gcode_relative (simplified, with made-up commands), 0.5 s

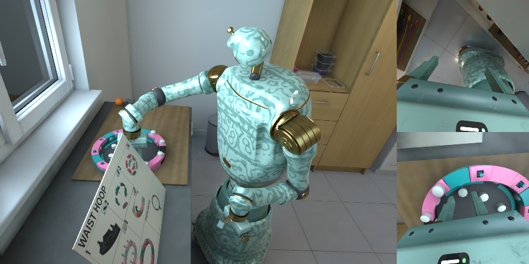R 524 -158 846, 1 0 -100, 96 -27 0, 40. L 254 237 690, 0 0 -100, 0 -100 0, 110. Base. Camera 697 665 1533, -42 -73 -54, -89 45 8

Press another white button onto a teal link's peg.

T1 G91 G1 X0.1 Y-0.3 Z-29.0
